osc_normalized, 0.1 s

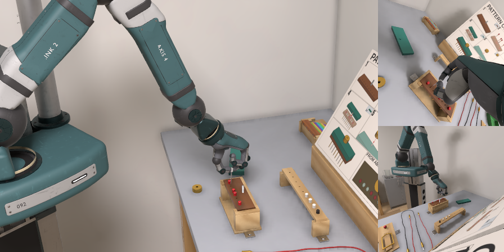R 224 492 100, 0 -1 -100, 34 94 -1, 0, tips 18 36 106, 19 55 108, 7 45 64. Base. Camera 1064 -379 837, -67 59 -44, 68 73 -6

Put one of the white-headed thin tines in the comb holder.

[-0.001, 0.000, -0.006, 0.000, 0.000, 0.000, 1.00, 0.000, 0.000, 0.000, 0.000, 0.000, 0.000, 0.000, 0.000, 0.000, 0.000, 0.000, 0.000]
